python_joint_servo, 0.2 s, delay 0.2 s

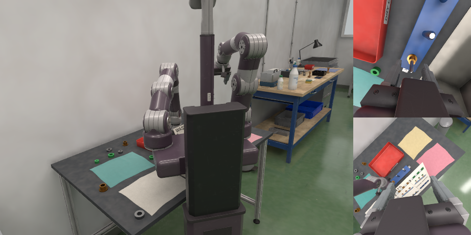R joints 1 -19 -12 134 1 44 -1, 350 -190 468, 54 0 -84, 0 -100 -1, 94. L joints -23 49 4 113 -3 13 -15, 401 46 75, 1 1 -100, -65 -76 -1, 55. Torso joints 806. Base. Camera -941 287 761, 92 -17 -34, -20 -98 -4
right.servo_j([0.009, -0.330, -0.206, 2.333, 0.013, 0.775, -0.013])
right.gripper.move(0.094)
left.servo_j([-0.404, 0.850, 0.074, 1.972, -0.052, 0.235, -0.256])
left.gripper.move(0.055)
torso.move(0.806)
base.move(0.000, 0.000, 0.000)

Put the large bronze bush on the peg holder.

right.servo_j([0.008, -0.329, -0.206, 2.333, 0.012, 0.775, -0.012])
left.servo_j([-0.405, 0.754, 0.048, 2.009, -0.038, 0.324, -0.269])
